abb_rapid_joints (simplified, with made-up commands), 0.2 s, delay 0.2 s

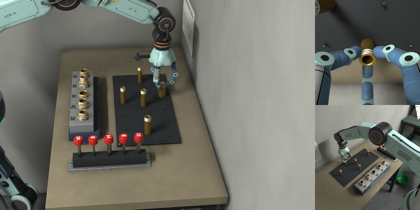R joints -29 59 54 -4 62 -51, 572 326 53, 0 0 -100, 14 99 0, 22, tips 0 -18 147, 16 9 146, -17 10 146. Torso joints 292. Base. Camera 1002 -1280 1028, -22 81 -54, 96 27 1
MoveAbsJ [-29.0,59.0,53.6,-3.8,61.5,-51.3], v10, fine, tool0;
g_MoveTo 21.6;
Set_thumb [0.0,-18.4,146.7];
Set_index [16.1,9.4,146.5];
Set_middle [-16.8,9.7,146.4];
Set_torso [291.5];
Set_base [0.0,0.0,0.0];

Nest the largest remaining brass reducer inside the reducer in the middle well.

MoveAbsJ [-29.1,51.1,61.6,-3.8,61.4,-51.2], v200, fine, tool0;
g_MoveTo 7.1;
Set_thumb [0.0,-12.6,144.3];
Set_index [7.4,4.2,142.6];
Set_middle [-8.9,5.7,142.4];
